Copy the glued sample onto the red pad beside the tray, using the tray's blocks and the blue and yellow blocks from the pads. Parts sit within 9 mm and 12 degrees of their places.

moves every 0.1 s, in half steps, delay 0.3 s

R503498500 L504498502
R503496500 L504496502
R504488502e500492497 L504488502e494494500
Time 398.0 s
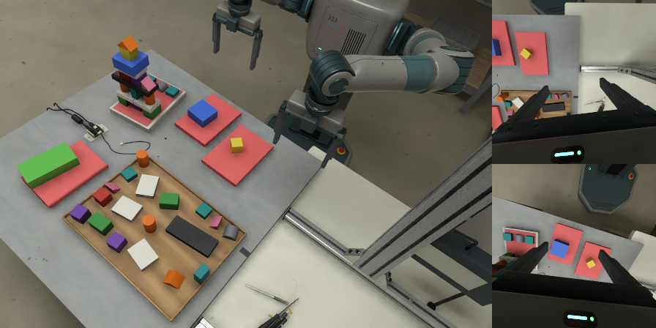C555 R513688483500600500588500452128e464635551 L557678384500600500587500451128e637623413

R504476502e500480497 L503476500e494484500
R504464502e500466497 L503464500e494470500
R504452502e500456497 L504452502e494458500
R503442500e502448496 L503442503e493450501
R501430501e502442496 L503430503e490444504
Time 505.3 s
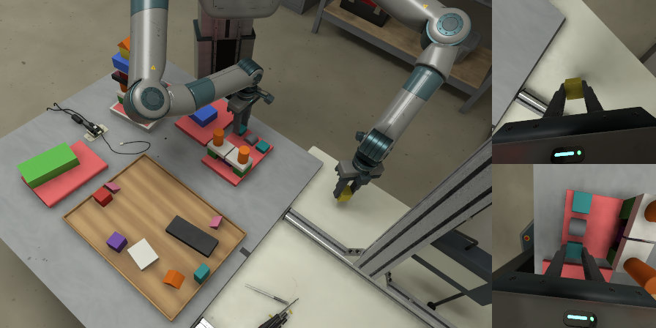C555 R523744456499600500439499421038e456664407 L609739390500600500599500516038e645621448

hold
hold
hold
R498496500
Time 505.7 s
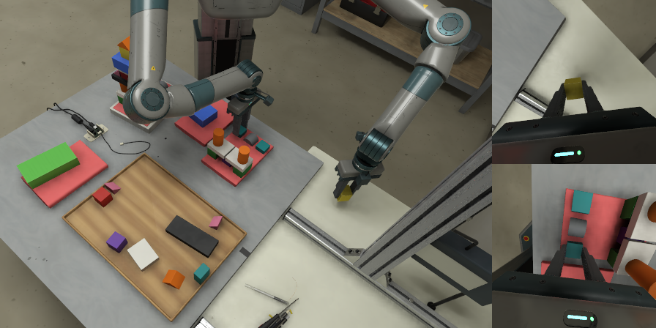C555 R523745456499600500439499421038e456665407 L609739390500600500599500516038e645621448

R498482500
R498464500
R498438500e509464481
R498418498e513450474
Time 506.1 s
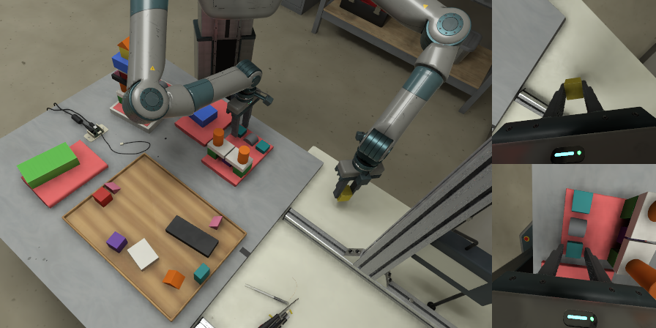C555 R523745456500600500439500421053e455665408 L609739390500600500599500516038e645621448

R497396490
R493384475498500500500
R489382447498500498500
R483392422495500497500
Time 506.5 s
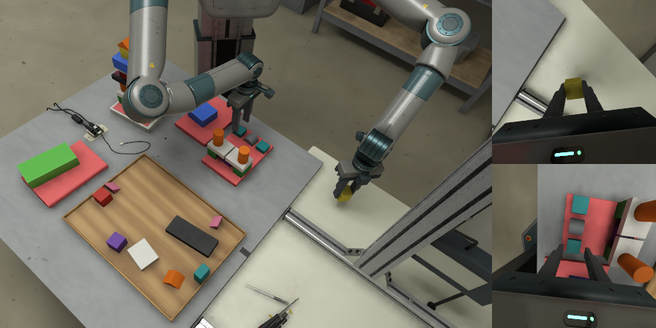C555 R523735455500600499439500421053e456661405 L609739390500600500599500516038e645621448

R477416394495500495500
R473440377495502493500e400414479
R471464365495502493500
R471482359495500493503
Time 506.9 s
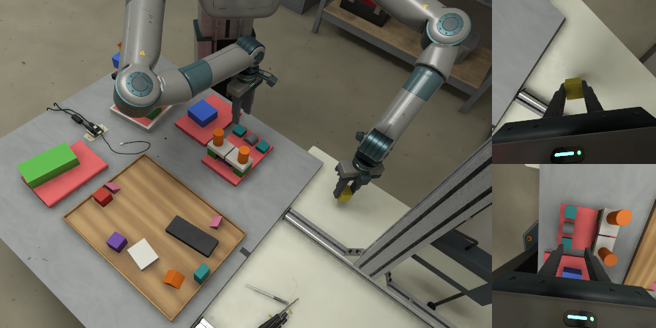C555 R522717446502600498439499421053e454648399 L609740390500600500599500516038e645621448

R470496357495500493500
R470504355493500493500
R470508357493500493500e423474513
R470510357493500493500
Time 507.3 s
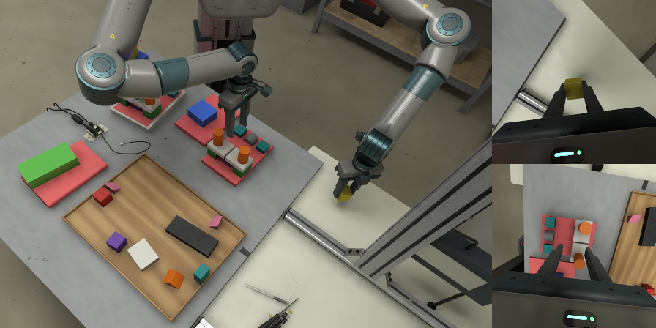C555 R518712425506600495438500421056e438636397 L609739390500600500599500516038e645621448

R470510357493500493500
R470510357493500493500
R470510355493500493500
R470510357493500493500
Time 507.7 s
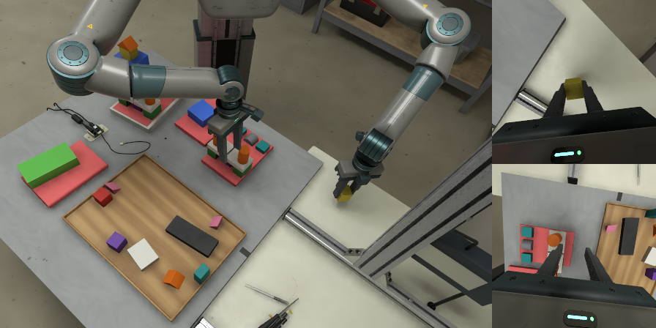C555 R513713401509599493439500421056e425632399 L609739390500600500599500516038e645621448

R470512357493502493500e486496504
R471512359493502491500e496498501
R472510356491500491500
R472510356491500491500
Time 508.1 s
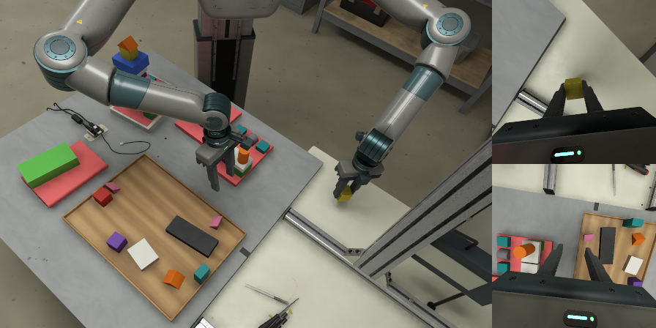C555 R509715381513599490439500421056e418631401 L609739390500600500599500516038e645621448

R472514356491500493500
R473518358493500493500
R474526366493500495500
R474530372493502495500
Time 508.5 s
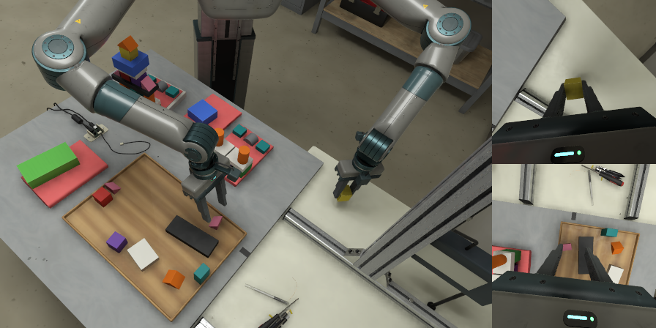C555 R504717354518598487438500421056e418630401 L609739390500600500599500516038e645621448

R479538392
R482544414495502497500
R488544443
R493540467
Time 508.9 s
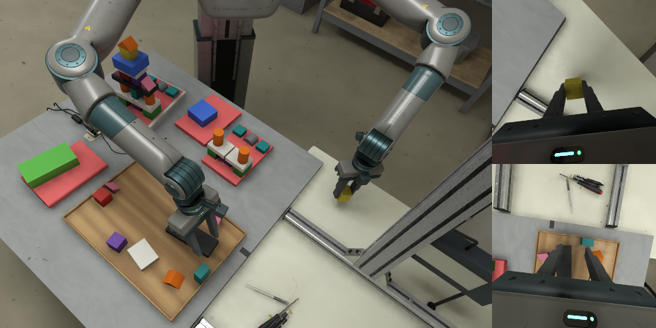C555 R500722332521597484438500421056e424634399 L609739390500600500599500516038e646621448

R498528486
hold
hold
hold
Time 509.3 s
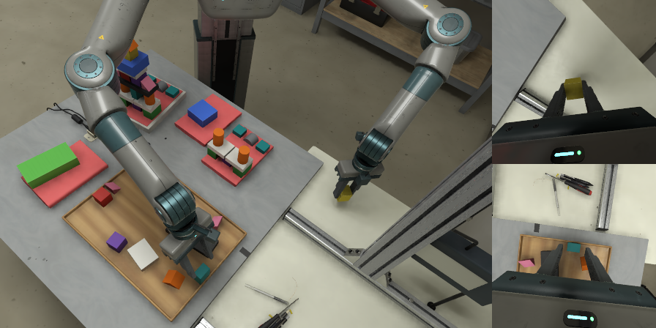C555 R498729322522596483438500422056e432639399 L609739390500600500599500516038e646621448

hold
hold
hold
R501496504
hold
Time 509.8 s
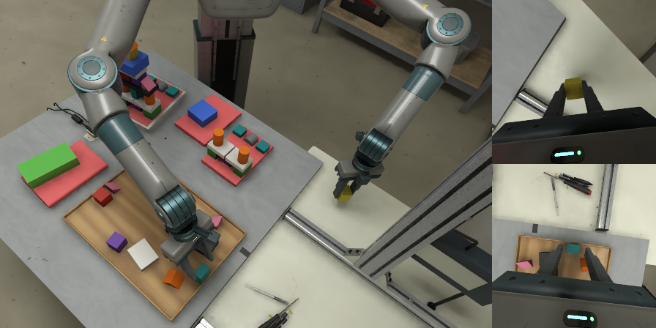C555 R498730322522596483438500422056e433640399 L609739390500600500599500516038e646621448

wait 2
R499512504
R501528504
R501548506
R501558504
R501562504
R498556502
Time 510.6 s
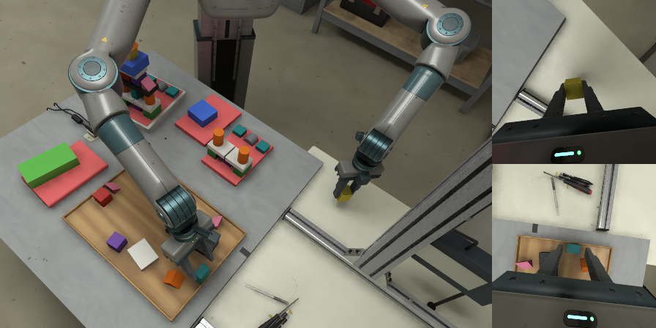C555 R498732322522596483438500422056e434641399 L609739390500600500599500516038e646621448

R499546504
R500532502
R499518504
hold
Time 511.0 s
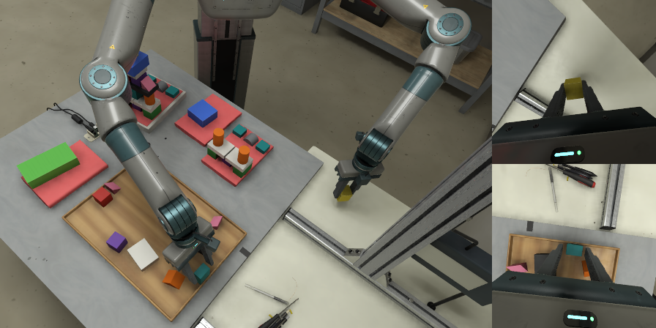C555 R498741322522596483438500422056e438646400 L609739390500600500599500516038e646621448

hold
R500498502500500500460
R500498502500500500460
R500498502500500500460
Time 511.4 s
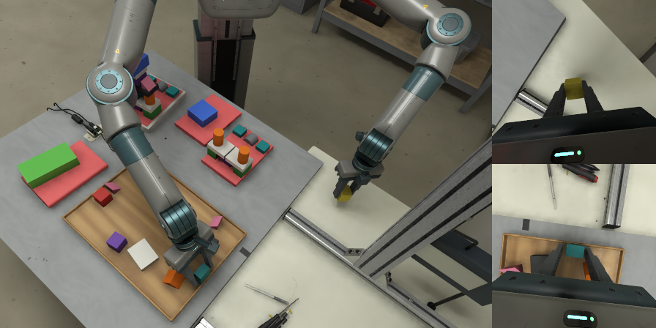C555 R498746322522596483438500422056e440649401 L609739390500600500599500516038e646621448

R501496504500500500490
R501496504498500500490
R501496504498500500490
R498494502
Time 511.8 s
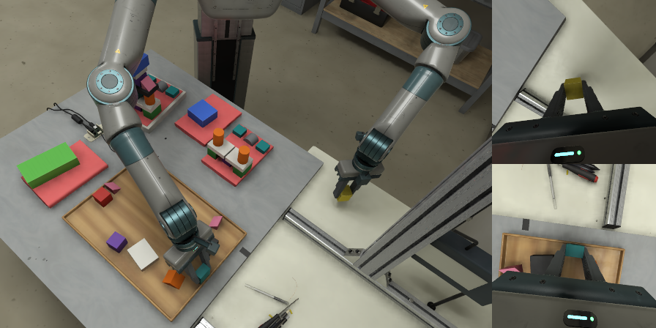C555 R498746322522596483438500422038e440649401 L609739390500600500599500516038e646621448

R498480502
R498462502
R499438506
R498420512
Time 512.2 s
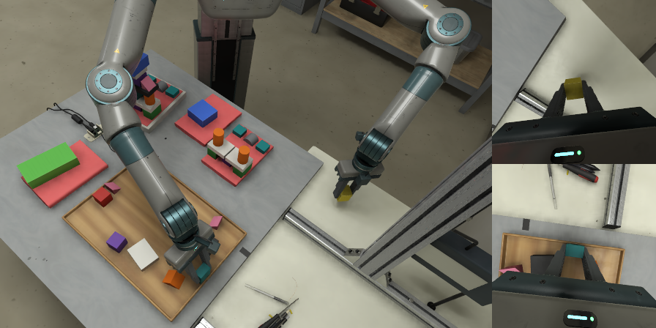C555 R498746322521596482438499422038e439649401 L609739390500600500599500516038e646621448

R493408537
R488402562502500500500
R483414595e405442511
R478430618
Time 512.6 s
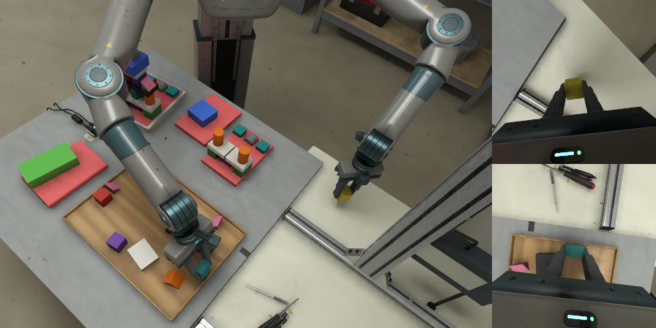C555 R498736323521596482438499422038e435645400 L609739390500600500599500516038e646621448

R476450634
R477466642
R482476646
R488482647
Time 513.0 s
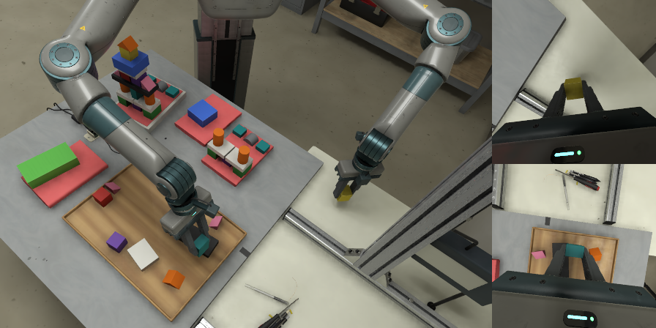C555 R496723337521596481438498422038e420635401 L609739390500600500599500516038e646621448

R496484648
R506484649e461498522
R516484647e478500513
R528484646502498500500
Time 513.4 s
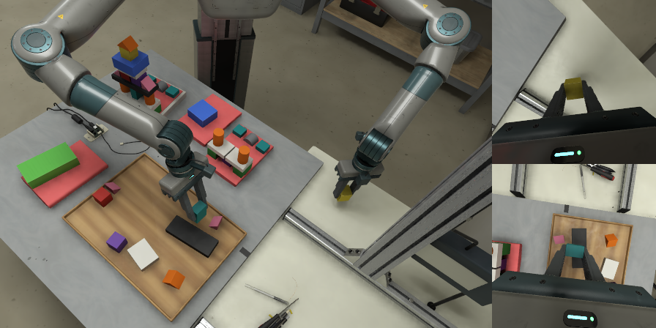C555 R493719360521596481438499422038e405632407 L609739390500600500599500516038e645621448

R540484642
R549486639
R557486636
R562488631e565534475
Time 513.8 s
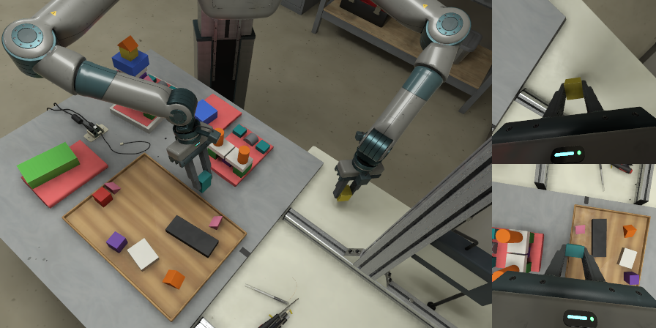C555 R495716383522596482438499422038e399632410 L609739390500600500599500516038e645621448

R566494626e577536471
R563504619e585544474
R555518604e578550481
R544528583
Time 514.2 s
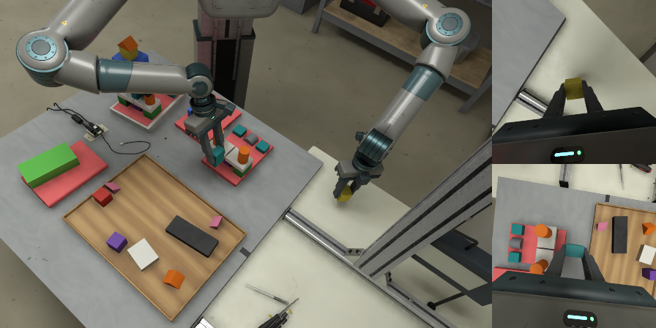C555 R505714404522596482438499421038e405637408 L609739390500600500599500516038e645621448

R528536557
R515536534
R504528518
hold
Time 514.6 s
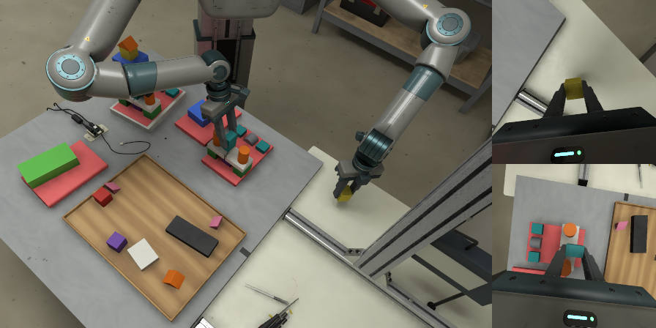C555 R513717419521596482438499421038e418644404 L609740390500600500599500516038e645621448

hold
hold
hold
hold
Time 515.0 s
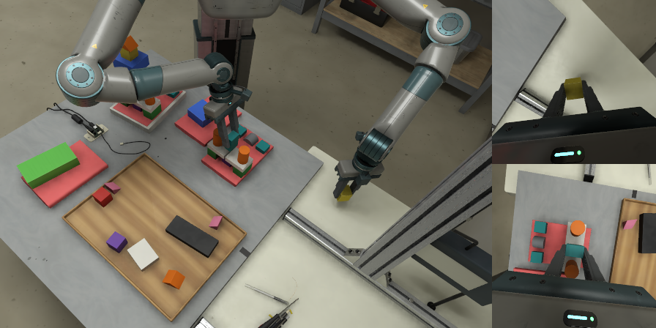C555 R515722423522596483438500421038e421649405 L609739390500600500599500516038e645621448

hold
R498498500
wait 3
R500516502
R500530502
R498536502
R498528502
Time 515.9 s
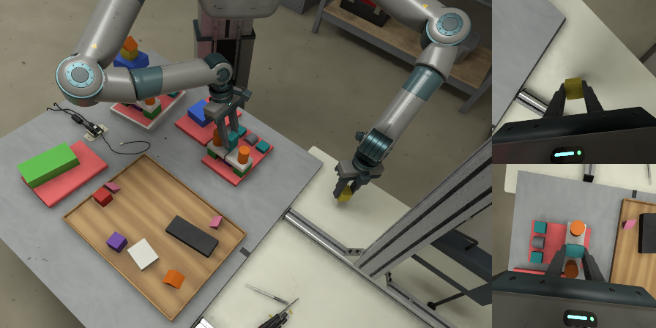C555 R514722423522596483438500421038e421649405 L609739390500600500599500516038e645621448

R498518502
R498510502
hold
R498502502500500500515
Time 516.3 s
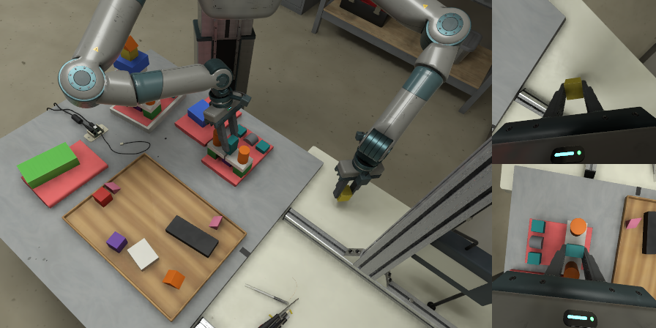C555 R515727423522596483438500421038e421652407 L609739390500600500599500516038e645621448

hold
hold
hold
R500496502
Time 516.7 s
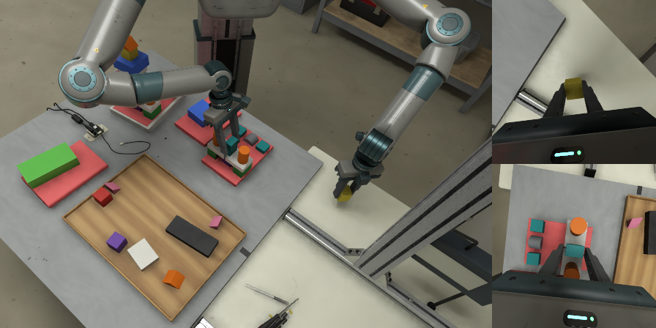C555 R514728423522596483438500421053e420653407 L609739390500600500599500516038e645621448

R500482502e503484492
R500464502e502472486
R498440502
R497424496
R491418477
R481424450502498502500
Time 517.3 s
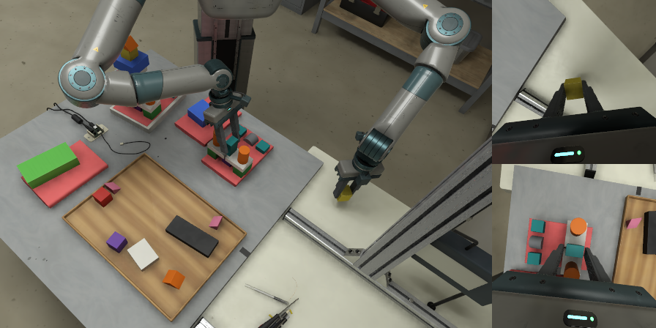C555 R515727423522596483438500421053e421652407 L609739390500600500599500516038e645621448

R468452418505496505500
R459482395507494509522e453434498
R453510379510494511500
R452522373510494513500
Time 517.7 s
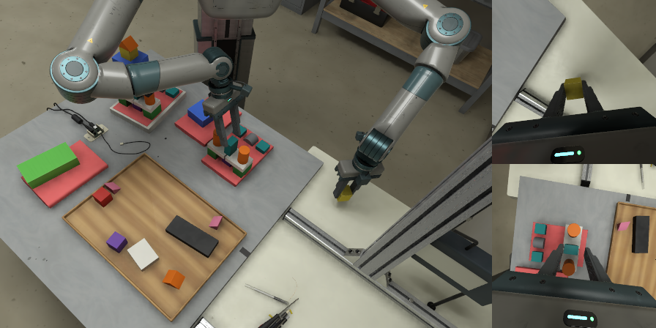C555 R514714420522596483439500421053e419643404 L609739390500600500599500516038e645621448

R452532373508494513500
R451536376508492513500
R451540376508492511500
R451542376508492513500e517494492
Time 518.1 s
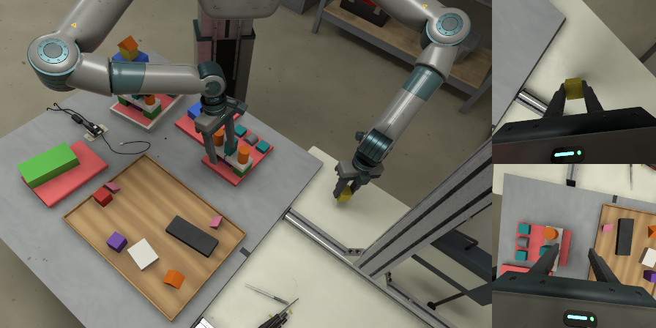C555 R507714402517598488441500419075e412634404 L609739390500600500599500516038e645621448

R453544377508494513500e529498488
R453548379506494513500e542504484
R456552387506494513500
R459556395506494511500
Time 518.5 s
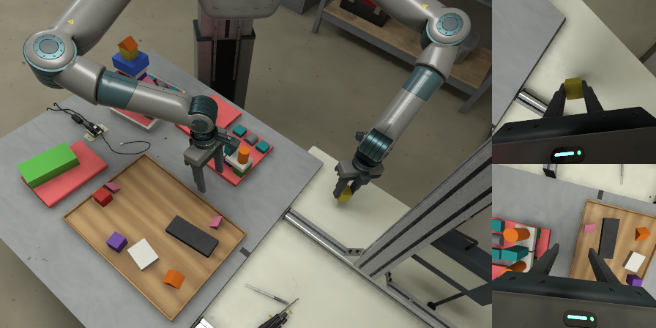C555 R499720381510599494445501417075e412633404 L609739390500600499599500516038e645621448

R466558412503494510500
R472558431
R482552456499498504500
R489544475
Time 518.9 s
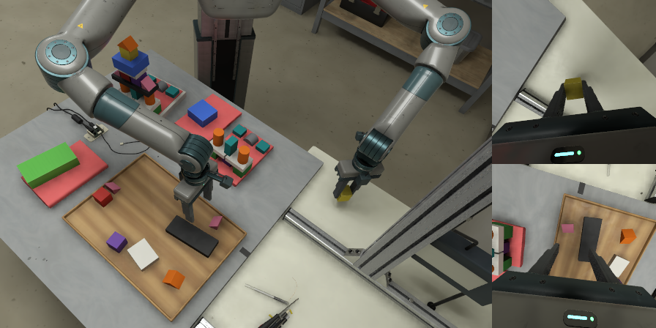C555 R492729362503600499448501415075e419634401 L609739390500600500599500516038e645621448

R495530491
hold
hold
hold
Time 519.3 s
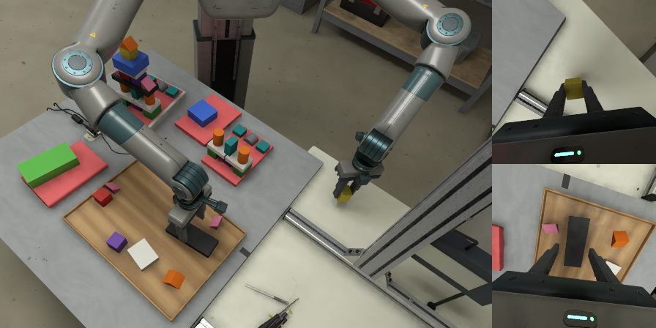C555 R489738352500600501449501414075e425639400 L609739390500600500599500516038e645621448

R500498502
hold
R500506502
R500520502
R502536502500498500500
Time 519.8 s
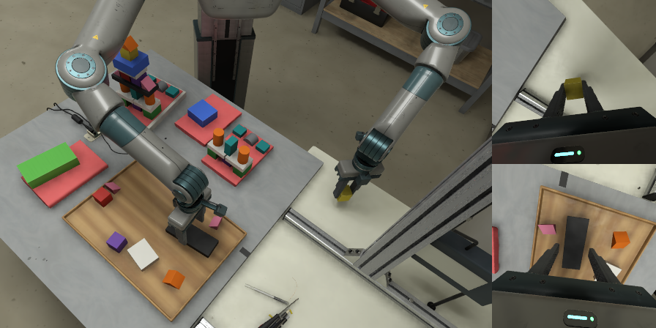C555 R488740352500600500449500414075e426640401 L609739390500600500599500516038e645621448

R500548502
R500548502
R500540502
R500528502
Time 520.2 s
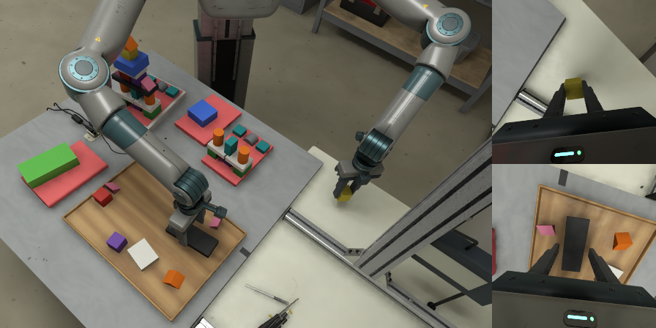C555 R489742352500600500449500414075e427641401 L609739390500600500599500516038e645621448

R498514502
hold
hold
R500498502500500500460
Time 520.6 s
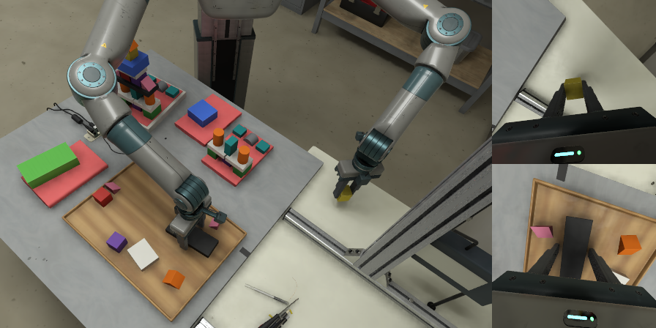C555 R489750352500600500450500413075e429646401 L609739390500600500599500516038e645621448

R500498502500500500460
R500498502500500500460
R500498502500500500490
R498498502500500500490
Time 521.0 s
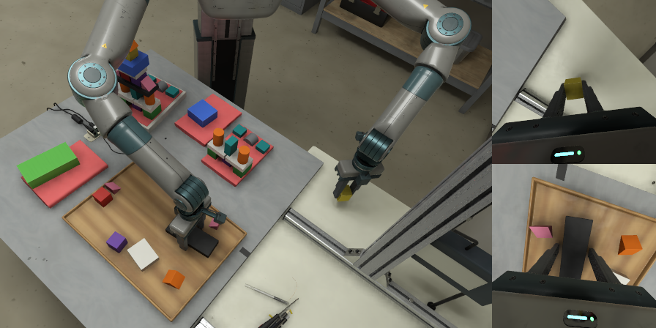C555 R489751352500600500450500413060e429646402 L609739390500600500599500516038e645621448

R498498502500500500490
R498488502
R498472502
R501448504
R501424506
R507404521500502500500
R516394544500504500500
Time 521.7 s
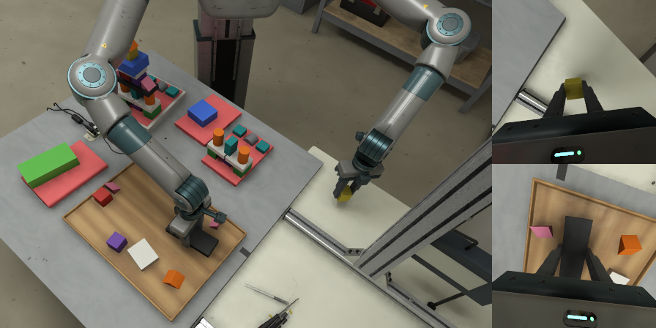C555 R489749352500600500450500413057e429645401 L609739390500600500599500516038e645621448

R526394573500506500500
R534404600502506500500e471448496
R540420618502508500500e481460496
R546434629502508500500
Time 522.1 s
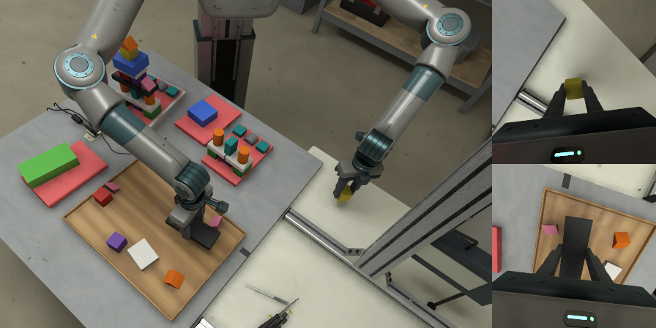C555 R490736354500600499449500414057e424638401 L609739390500600500599500516038e645621448

R547446635502508500500
R550456641502508500500
R550460641502508500500
R552464642502508502500
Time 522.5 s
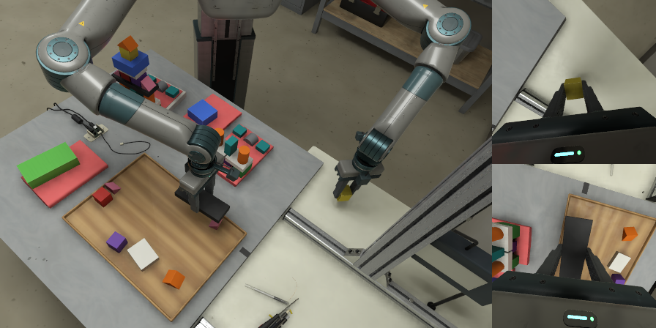C555 R496722371500600499446499416057e419631400 L609739390500600500599500516038e645621448

R550466641502508502500
R549470639502508500500e550504485
R546474629502506500500e557508486
R540482614502506500500e559512488
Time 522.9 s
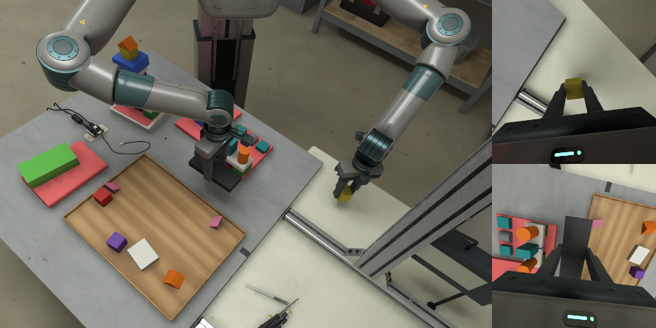C555 R504716393500600499442499418057e421630400 L609739390500600500599500516038e645621448

R531490593e551516491
R524500569
R514504546
R507504525
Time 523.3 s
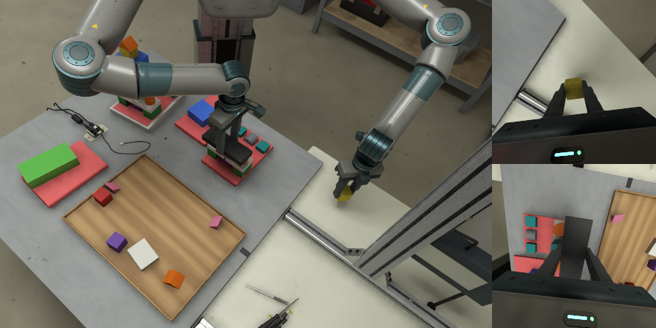C555 R511712411500600499439499421057e429631397 L609739390500600500599500516038e645621448

R502502514
hold
hold
hold
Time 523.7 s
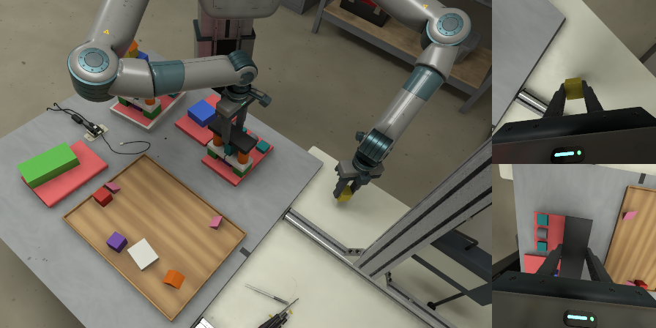C555 R515712422500600500438500421057e435634397 L609739390500600500599500516038e645621448

R498514500
R498530500
R496536503500500498500
R498528502
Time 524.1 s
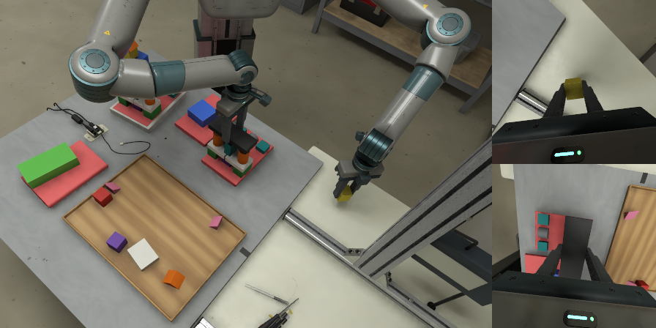C555 R515712423500600500438500421057e435634397 L609739390500600500599500516038e645621448

R498516502
R498508502
R498504502
R498502502500500500516
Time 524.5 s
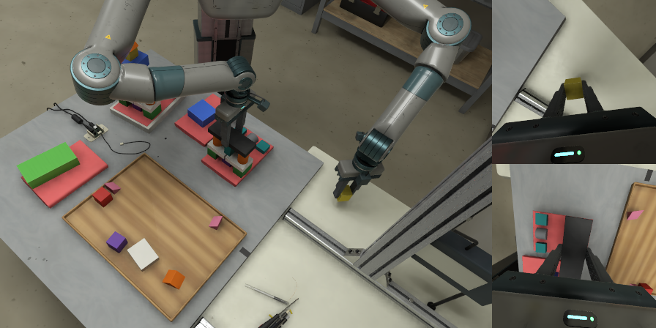C555 R515717423500600500438500421057e434637398 L609739390500600500599500516038e645621448

hold
hold
hold
R498496502
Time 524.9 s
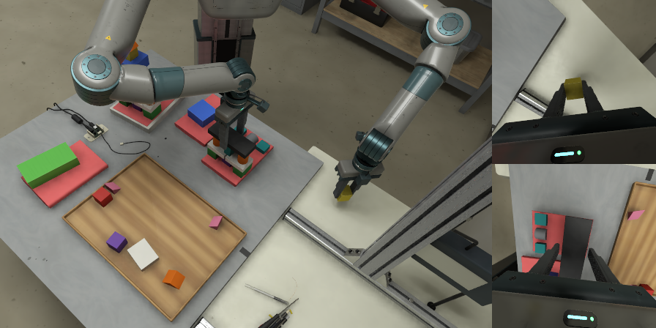C555 R515718423500600500438500421073e434638398 L609739390500600500599500516038e645621448

R498482502
R498464500
R493444495
R482432484
R456444460500498500500e446448501
R431464435500496500500e413450512
